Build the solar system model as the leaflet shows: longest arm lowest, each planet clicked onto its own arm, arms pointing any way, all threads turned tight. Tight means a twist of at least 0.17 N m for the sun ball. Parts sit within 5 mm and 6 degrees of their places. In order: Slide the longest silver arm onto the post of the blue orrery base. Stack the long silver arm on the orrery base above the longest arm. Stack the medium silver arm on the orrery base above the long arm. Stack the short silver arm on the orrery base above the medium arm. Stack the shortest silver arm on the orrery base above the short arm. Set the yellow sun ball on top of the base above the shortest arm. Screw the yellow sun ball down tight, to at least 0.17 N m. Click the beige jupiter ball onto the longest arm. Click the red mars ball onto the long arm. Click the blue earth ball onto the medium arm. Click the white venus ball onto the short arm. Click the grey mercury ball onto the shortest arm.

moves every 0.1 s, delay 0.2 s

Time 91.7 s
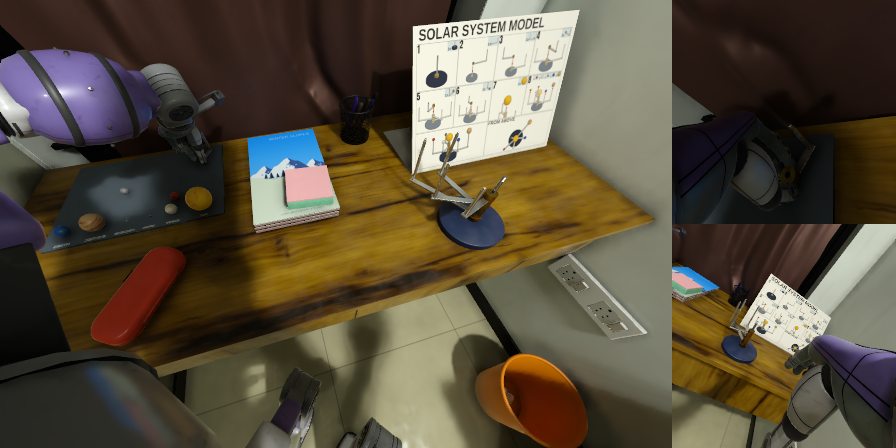C555 R608553249498597526491474596096t515488623i521606624m504606625r487607622e593525144 L410597370500600500578500437013t515470624i524440626m506444624r490459558e391527292 E530555

Lt500501500i500498500m500498500
Lt500502500i500498500m500497500
Lt500508500i500491500m500488501r500500502
Lt500506500m500488501r500501504
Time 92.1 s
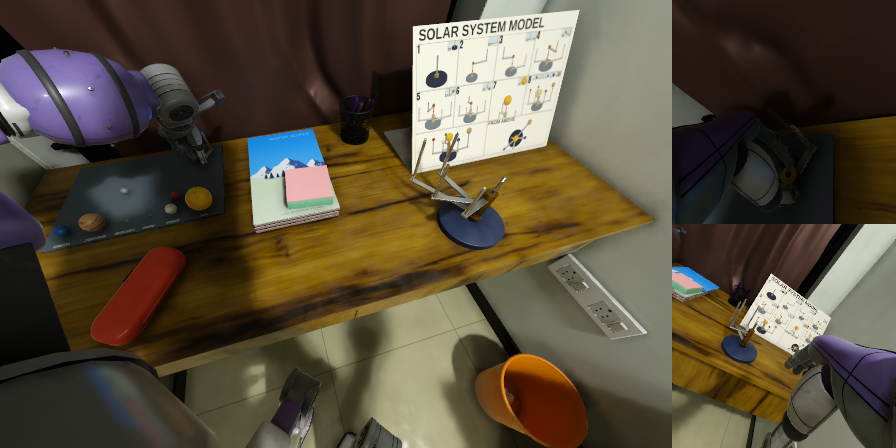C555 R608553249498597526491474596096t515488623i521606624m504606625r487607622e593525144 L410597370500600500578500437018t515473624i524437626m507442625r490459561e391527292 E530555

Lt500503500
Lr500500503
Lt500499500m500499500
Lm500499500
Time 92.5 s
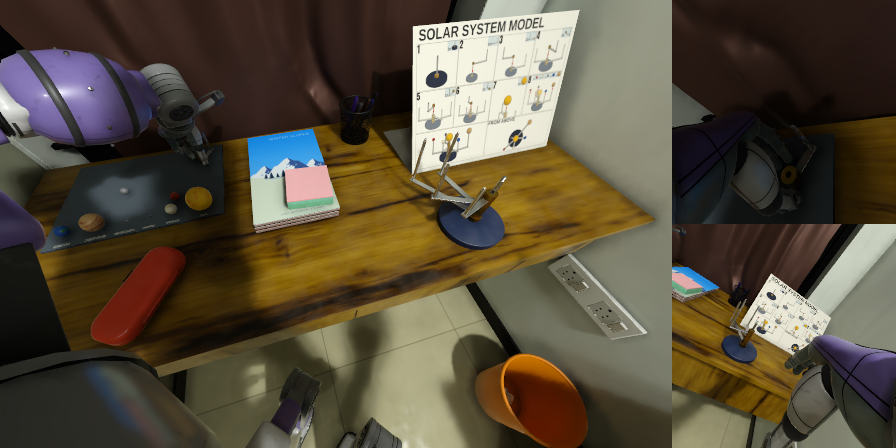C555 R608553249498597526491474596096t515488623i521606624m504606625r487607622e593525144 L410597370500600500578500437034t515478624i524429626m507430626r490460565e391527292 E530555

Lr500500501
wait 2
L501500501500507500500
L502500501500514500500
L502500500500517500500
L503500501500517500500
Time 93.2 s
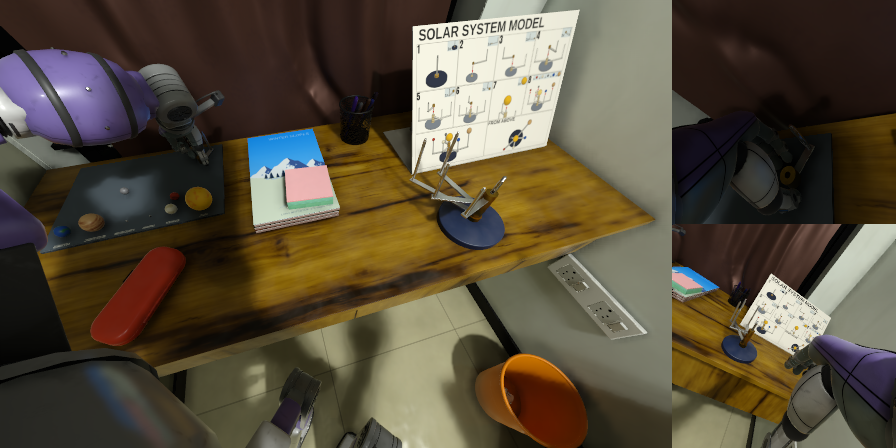C555 R608553249498597526491474596096t515488623i521606624m504606625r487607622e593525144 L410597371500600500574500432033t515477624i524429626m507429626r490460566e390527292 E530555

L501500501500511500500
hold
hold
Lt500497500i500504500m500503500
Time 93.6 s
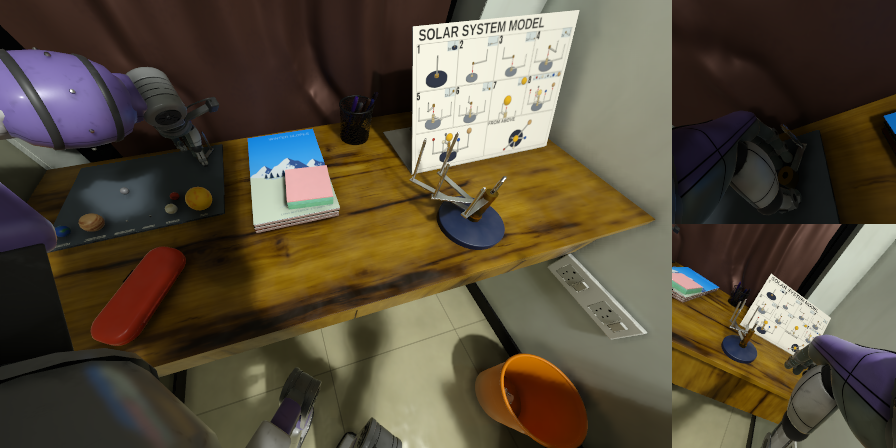C555 R608553249498597526491474596096t515488623i521606624m504606625r487607622e593525144 L411597371500600500559500419033t515477624i524429626m507429626r490460566e388525289 E530555

Lt500495500i500507500m500506500
Lt500495500
Lt500495500i500507500m500506500
Lt500496500i500507500m500506500
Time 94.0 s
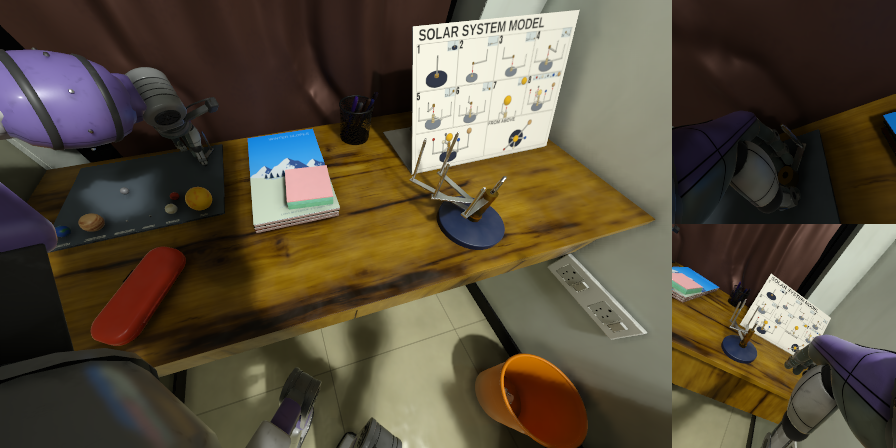C555 R608553249498597526491474596096t515488623i521606624m504606625r487607622e593525144 L411597371500600500559500419026t515474624i524433626m507433626r490460566e388525289 E530555

Lt500501500i500507500m500506500
Lt500501500i500502499m500506500
Lm500506500
Lm500506499
